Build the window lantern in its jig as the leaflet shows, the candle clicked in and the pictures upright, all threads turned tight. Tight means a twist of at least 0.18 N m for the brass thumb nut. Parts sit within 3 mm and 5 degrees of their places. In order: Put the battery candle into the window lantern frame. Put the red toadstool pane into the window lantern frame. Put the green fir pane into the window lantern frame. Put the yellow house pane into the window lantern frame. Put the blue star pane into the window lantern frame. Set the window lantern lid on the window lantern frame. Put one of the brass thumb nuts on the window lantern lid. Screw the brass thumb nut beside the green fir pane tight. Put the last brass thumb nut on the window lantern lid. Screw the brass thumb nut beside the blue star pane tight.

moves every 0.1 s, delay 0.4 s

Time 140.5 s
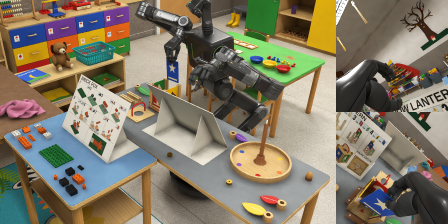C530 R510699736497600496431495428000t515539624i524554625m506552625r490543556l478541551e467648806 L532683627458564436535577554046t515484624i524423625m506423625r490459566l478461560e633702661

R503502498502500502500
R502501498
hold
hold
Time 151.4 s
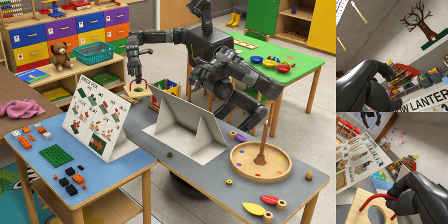C530 R463709700503588452506452412000t515540624i524550625m507549626r490541560l478541554e453686821 L532683627458564436535577554046t515484624i524423625m506423625r490459566l478461560e633702661

R532488523503526499500
R536494526503526499500
R537499527503526498500e513470471
R537505527503526498500e518467465
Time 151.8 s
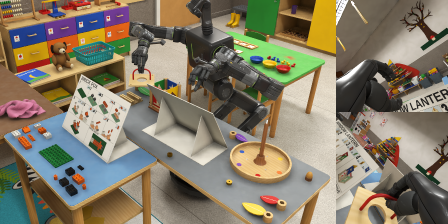C530 R470697704488590458474456414000t515540624i524550625m507549626r490541560l478541554e454676818 L532683627458564436535577554046t515484624i524423625m506423625r490459566l478461560e633702661

R535513525504525497500e523468461
R532519523504524497500e528469459
R527524520504523497500e530470462
R521523517503519498500e529475468
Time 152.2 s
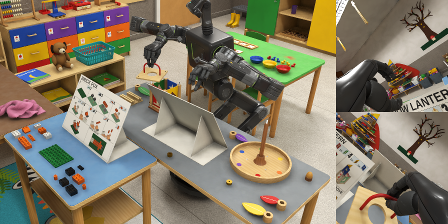C530 R484695715476591467443459428000t515540624i524550625m507549626r490541560l478541554e459664807 L532683627458564436535577554046t515484624i524423625m506423625r490459566l478461560e633702661

R514515512502514499500e522483477
R508508508502508499500e514491486
R503503504e506496494
hold
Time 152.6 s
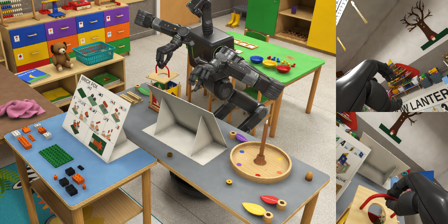C530 R496703724470593480422464450000t515540624i524550625m507549625r490541560l478541554e470652793 L532683627458564436535577554046t515484624i524423625m506423625r490459566l478461560e633702661

hold
hold
hold
Re503496500
